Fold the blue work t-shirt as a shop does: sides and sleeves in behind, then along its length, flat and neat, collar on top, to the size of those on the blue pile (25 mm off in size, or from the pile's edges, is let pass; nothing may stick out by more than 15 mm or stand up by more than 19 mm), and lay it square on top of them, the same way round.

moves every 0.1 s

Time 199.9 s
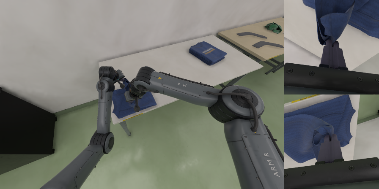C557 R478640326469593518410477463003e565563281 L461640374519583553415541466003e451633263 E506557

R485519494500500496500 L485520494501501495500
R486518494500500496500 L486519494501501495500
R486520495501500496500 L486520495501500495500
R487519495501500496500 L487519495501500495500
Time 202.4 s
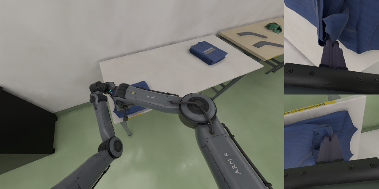C557 R467661321483597519408491463003e543572280 L449661369535576555424557469003e461635256 E506557

R507500504 L507500503 B496507500
R507500503 L506500502 B496507500
R508500503 L509500503 B496508500
R510499504 L511500505 B495509500
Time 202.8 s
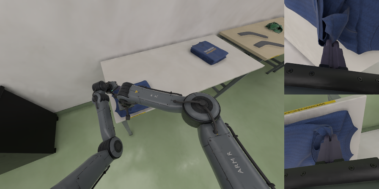C557 R471662323483597519408491463003e546572281 L453662371535576555424557469003e462635256 E506557

R510499504 L509499505 B495510500
R511500504 L510500504 B495511500
R512500505 L512500504 B494511500
R512500505 L513499505 B493512500
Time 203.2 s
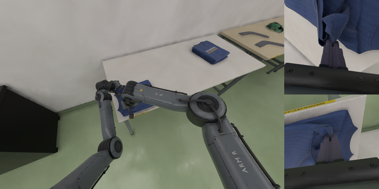C557 R476661325483597519408491463003e551572281 L458661373535576555424557469003e462635257 E506557

R513500505 L513500505 B493512500
R513500505 L513501505 B493513500
R514500506 L514500506 B493514500
R515500506 L515499506 B493514500
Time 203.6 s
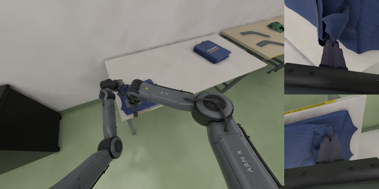C557 R482661328483597519408491463003e556572282 L464662375535576555424557469003e462634257 E506557

R515500506 L515500506 B493514500
R515500506e510494500 L516500506 B493514500
R515500506e510495500 L515500506 B492515500
R516500507 L515499507 B492515500
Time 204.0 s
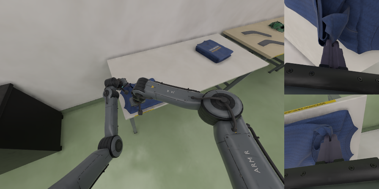C557 R489661330483597519408491463003e561569282 L471661378535576555424557469003e462633259 E506557

R515500506 L515499506 B492515500
R516500506 L516500506 B492515500
R516500506 L516500506 B492515500
R515500506 L515500506 B492515500
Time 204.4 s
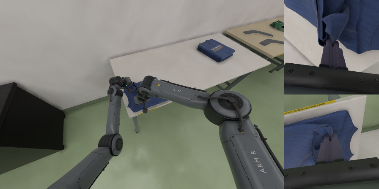C557 R495661333483597519408491463003e566569281 L478661381535576555424557469003e463631261 E506557

R515500506 L515500506 B492514500
R515500507 L516500506 B493514500
R515500506 L516499506 B493514500
R514500507 L514499506 B493514500
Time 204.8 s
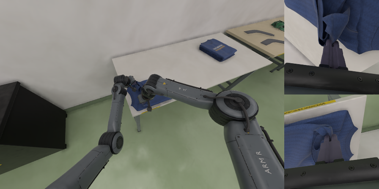C557 R502661336483597519408491463003e570569281 L485660383535576555424557469003e463629263 E506557

R514500506 L513500505 B493513500
R513500505 L513500505 B493513500
R514500505 L514500505 B493512500
R512500505 L512500505 B494511500
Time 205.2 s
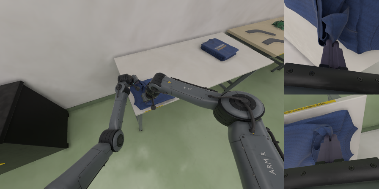C557 R508661338483597519408491463003e574569280 L490661386535576555424557469003e464626266 E506557

R511500504e505496499 L511500505 B495511500
R511500504 L511499505 B495510500
R510500505 L509500504 B495509500
R509501503 L509501503 B495509500
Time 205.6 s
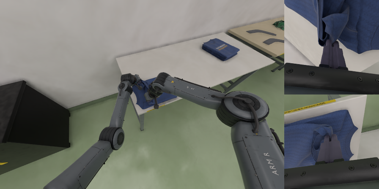C557 R513661340483597519408491463003e576569280 L495662387535576555424557469003e465624268 E506557

R508500502 L509500503 B496508500
R507499503 L507499503 B496507500
R507499504 L506499503 B497506500
R506500502 L505500502 B497505500
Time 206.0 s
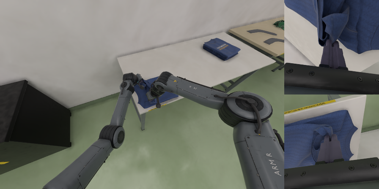C557 R516661341483597519408491463003e577569279 L498661389535576555424557469003e465621269 E506557

R504501501 L504500502 B498504500
R503500501 L503500501 B498503500
L502500501 B499502500
R501500501
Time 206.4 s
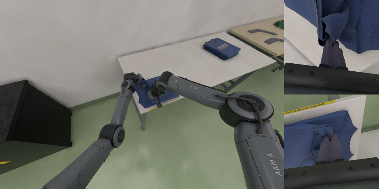C557 R517661342483597519408491463003e578569279 L499661389535576555424557469003e465620270 E506557

L501500500
hold
hold
hold
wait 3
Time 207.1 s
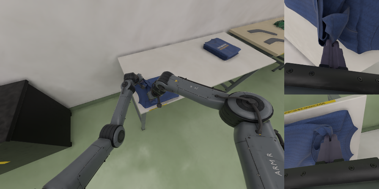C557 R517661342483597519408491463003e578569279 L499661389535576555424557469003e465620270 E506557

hold
R500501500501500497500 L499501500500500499500
R499501500503500494500 L499502500501500498500
R498502499503500493500 L498503499501500498500
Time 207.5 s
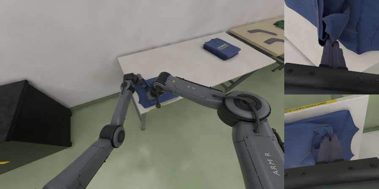C557 R516662342488597522407497463003e576568279 L499662389537575555425559470003e465621269 E506557

R499503499503500492500 L498503498501500498500
R498502499504500490500 L498503499501501497500e495505498
R498502499505500489500 L497504499501501497500e494505499
R497503499505500489500 L496504499501500497500e497504498
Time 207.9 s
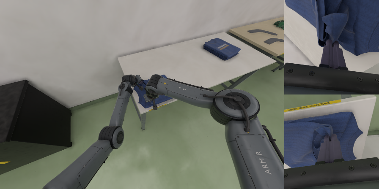C557 R516663341502596528408513463003e569567281 L498663389540573556427562471003e464623268 E506557

R497504499505500489500 L498504499501500496500
R498505499506500488500 L498505499501500496500
R498505499506500488500 L497505499501501496500
R497505499505500487500 L497505499501501496500e495504499
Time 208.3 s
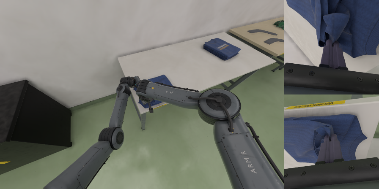C557 R515665341519592536412532465003e558568281 L497666388544569557431567472003e464624267 E506557

R497505499505500487500 L498505499501500496500e493505499
R497505499505500488500 L497505499501500497500
R497506498504500488500 L498505498501501497500
R498506498504500488500 L498506499501501496500
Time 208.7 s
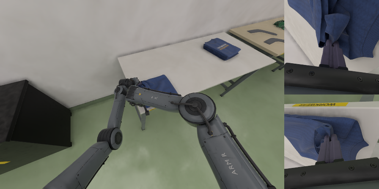C557 R513668340536584541420550467003e544571280 L496668388548566557434570474003e461626267 E506557

R497505499504501489500 L498506499
R497505499504501490500 L497505499500500497500
R498505499504500491500 L498504499501500497500
R498505499503500492500 L498504499501500497500
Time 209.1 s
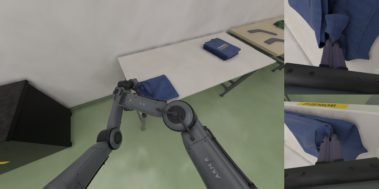C557 R512670340547575546428563471003e532577277 L495670387551564558437574475003e461626266 E506557

R498504499502500493500 L500503499
R499502499501500496500
hold
L500500501
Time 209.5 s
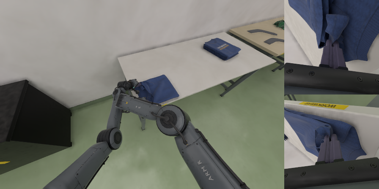C557 R512670340551572547431567472003e527581275 L495671387552563558438574475003e461626266 E506557

hold
hold
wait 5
R500500500500500500515 L500500500500500500515
R499500500 L500499500
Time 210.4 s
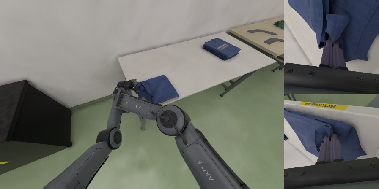C557 R512671340551572547431567472003e527581275 L495671387552563558438574475003e461626266 E506557

R499499500500500500529 L499499499500500500529
R499499499 L499499499
R499499499500500501500 L499499499
R499499500
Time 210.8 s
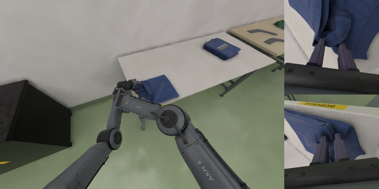C557 R511670340550573547430566472024e527580275 L494670387552563558438574475032e461627266 E506557

R499498500500500501500 L499499500
R495497498499500503500 L496498499
R491496497498500504500 L492497497e496505497
R488495495497500505500 L490495496e494506496
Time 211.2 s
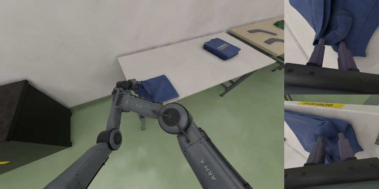C557 R510669339548575546428564471032e528578275 L493669387552563558438574475032e460628265 E506557

R486494494497500507500 L488495495e494506496
R486492495497500508500 L487494495e494506496
R487491495497500508500 L487493495e495505497
R488490495497500508500 L488491495
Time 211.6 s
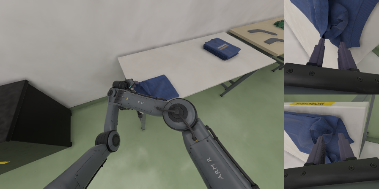C557 R503666336539582542421553468032e532574277 L487666384552563558438574475032e458630263 E506557

R489489496497500509500 L488490495499500501500
R490490496496500509500 L489489495499500502500
R491490496496500508500 L489488496499501502500
R490491496497500507500 L489489496499500502500
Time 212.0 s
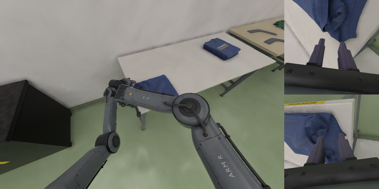C557 R499661334528588538415541466032e538569279 L482662382550565557436572474032e458631262 E506557

R491492497497500507500 L490490497
R492493497497500506500 L492492496500500501500
R495494498498500505500 L494494497
R497496498499500503500 L497497499
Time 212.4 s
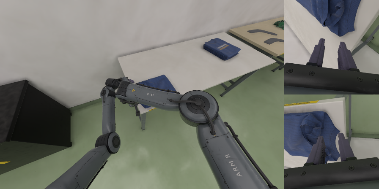C557 R495658333520592534412532465032e542567280 L478658380549566557435571474032e458631262 E506557

hold
hold
L500500500
R500500500500500500503 L500500500500500501500
R502498501499500502500 L501499499499500501500
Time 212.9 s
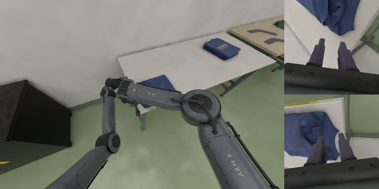C557 R495657333519592534412531465032e543567280 L478658380549566557434571474032e458631262 E506557

R505495502498500505507 L501498498499500502503
R509492503498500506500 L503496499499500502500
R510492503497500507505 L503497499499500502505
R510492503497500507500 L502496498499500503500
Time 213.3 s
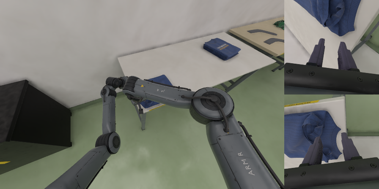C557 R498654334511595531409522464044e552566281 L479656380547568556432569473037e458631262 E506557

R512491504497500508505 L501496497499500503500
R514491504496500509500 L503495497499500503500
R516492505496500509506 L504496497498500504505
R516494505496500509500 L503495497498500504500
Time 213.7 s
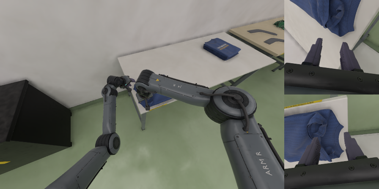C557 R504651336498597526407508463054e565565281 L480655378543572554429564471042e458632261 E506557

R517495505496500510505 L502495497499500504503
R519496505496500510500 L503495497499500504500
R521498505496500510500 L504495497498500504500
R522499506496500509500 L503494497498500504500
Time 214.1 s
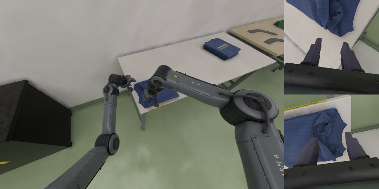C557 R512649338484597520407492463059e579566279 L481652377538576553425559470045e457632262 E506557

R523500507496499508500 L503494497498500504505
R523501507496499507500e520501493 L503495497498500504500e499499502
R525502506496500507500 L503495497499500504503e498499503
R525501507497500507500 L503495497499500504500
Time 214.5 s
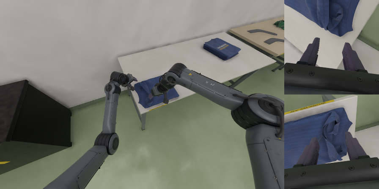C557 R523649341473595514409480463059e588568276 L482650376534579551422554468053e456632262 E506557

R526503507497500506500 L503495497498500504500
R526503507497500506500 L503495497498500503500
R526503507497500506500 L503495498499500503504
R526504506497500506500 L503495497499501503500
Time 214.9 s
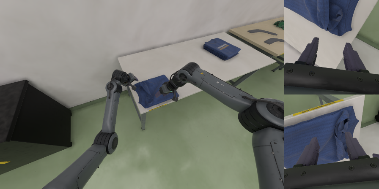C557 R534650344464593510412469464059e594570273 L484648374529582549419549467057e455631264 E506557

R525505506497500506500 L502495497498500503500
R523505506497500505500 L503496498498500503500
R521505506497500504500 L502497499499500503503
R519505505498500504500 L501497498499500503500
